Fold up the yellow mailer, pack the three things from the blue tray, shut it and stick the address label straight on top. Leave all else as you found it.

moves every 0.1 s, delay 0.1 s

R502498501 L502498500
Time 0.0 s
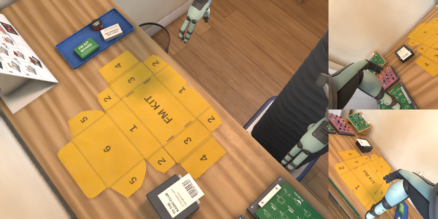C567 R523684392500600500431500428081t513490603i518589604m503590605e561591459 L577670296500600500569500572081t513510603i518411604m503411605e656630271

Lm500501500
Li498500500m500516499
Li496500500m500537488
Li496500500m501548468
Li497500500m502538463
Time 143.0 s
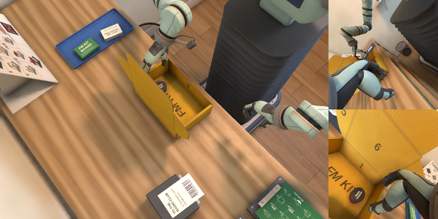C567 R488717382500600500419500441059t513503605i518575606m503575605e493697466 L568713330491599492567501425035t513485604i518437605m503437605e656683321

R469502541500504500500
R469502541500504500500
R469502540501504500500
R469502540501504500500
R469502540500504500500
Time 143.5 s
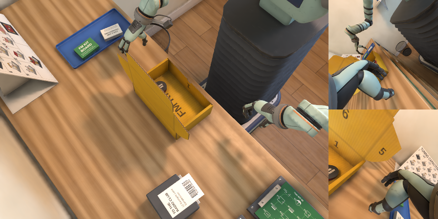C567 R470719404500600500415500447059t513503605i518575606m503575605e491694489 L568713331491599492567500425035t513485604i518437605m503437605e656683321

R469503540500504500500
R470503540500504500500
R469502540500504501500
R469502540501505501500
R473501536501504500500
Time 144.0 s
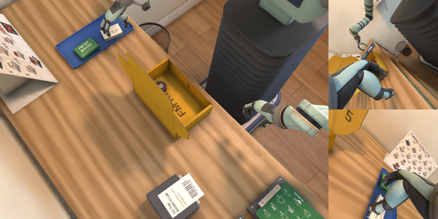C567 R453721427500600500411500454059t513503605i518575606m503575605e494688509 L568713331491599492567500425035t513485604i518437605m503437605e656683321

R478501529500503500500
R486500519
hold
hold
hold
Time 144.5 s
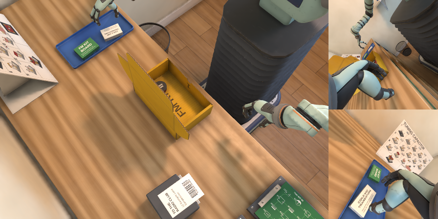C567 R446722435500600500410500457059t513503605i518575606m503575605e495686514 L568713331491599492567500425035t513485604i518437605m503437605e656683321

hold
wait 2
R502499500
hold
R501498500
hold
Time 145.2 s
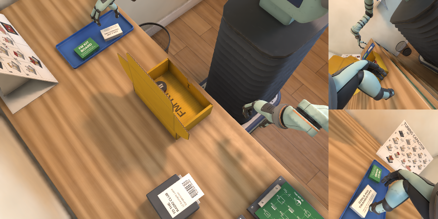C567 R446722435500600500410500457059t513503605i518575606m503575605e495686514 L568713331491599492567500425035t513485604i518437605m503437605e656683321

hold
Rt500495500i500507498m500504500
Rt500483497i500519494m500514497
Rt498473492i500529488m500525493
Rt499472487i500528486m500530487
Rt500479487
Rt500490492m501514492
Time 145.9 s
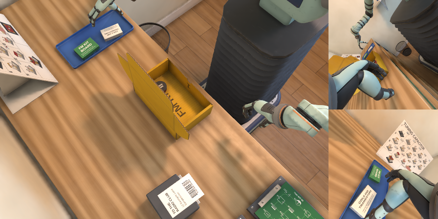C567 R446722435500600500410500457081t512477597i518605594m503601597e495686514 L568713331491599492567500425035t513485604i518437605m503437605e656683321

Rt501495495m501506496
Rt501498497
R501500501t501502501i499497502m500496503
R501504501t500509507i499491507m500490508
R501508501t500512509i500489509m500488509
